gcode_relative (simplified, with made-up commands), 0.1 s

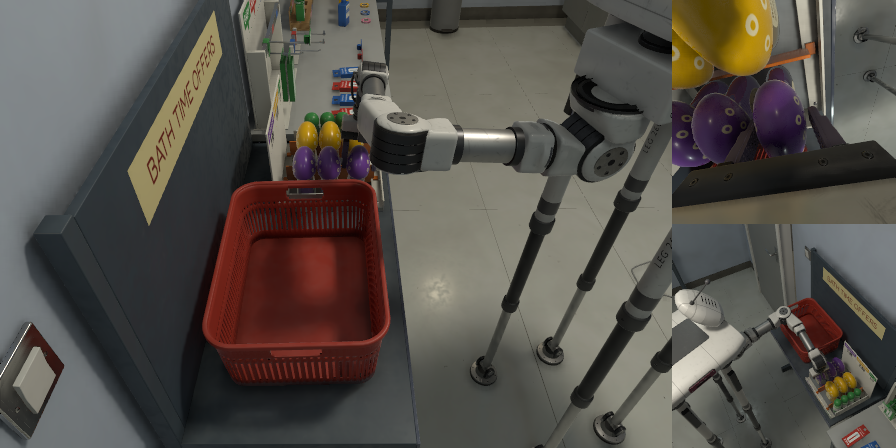R 538 -391 108, 19 12 -97, -93 35 -13, 65. Base. Camera 908 552 839, -22 -70 -68, -95 33 -2

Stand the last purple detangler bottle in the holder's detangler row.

G91 G1 X0.0 Y0.0 Z0.0 A0.0 B0.0 C0.0 S74.3
